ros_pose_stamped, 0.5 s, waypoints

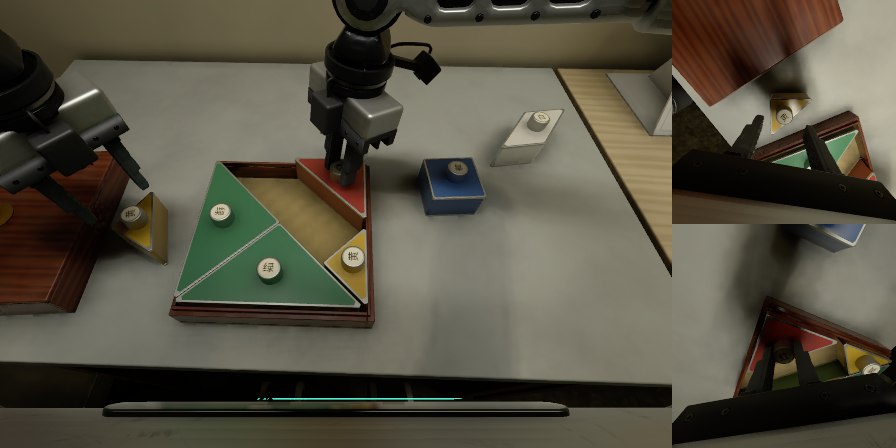R 398 -6 937, -9 12 -99, -83 -56 1, 27. L 331 262 966, 0 0 -100, 75 -66 0, 56. Base. Head 0 58. Camera 109 0 1258, 53 0 -85, 0 -100 0
right_pose: {position: {x: 0.3982, y: -0.0059, z: 0.9371}, orientation: {x: -0.880, y: 0.469, z: 0.070, w: 0.032}}
right_gripper: {position: 0.0267}
left_pose: {position: {x: 0.3307, y: 0.2623, z: 0.9663}, orientation: {x: -0.911, y: -0.413, z: 0.001, w: 0.001}}
left_gripper: {position: 0.0556}
base: {forward: 0.0000, left: 0.0000, turn_left: 0.000}
head: {pan: 0.000, tilt: 1.013}

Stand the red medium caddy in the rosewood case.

right_pose: {position: {x: 0.3992, y: -0.0057, z: 0.9331}, orientation: {x: -0.880, y: 0.469, z: 0.070, w: 0.031}}
right_gripper: {position: 0.0417}
left_pose: {position: {x: 0.3308, y: 0.2622, z: 0.9662}, orientation: {x: -0.911, y: -0.413, z: 0.001, w: 0.001}}
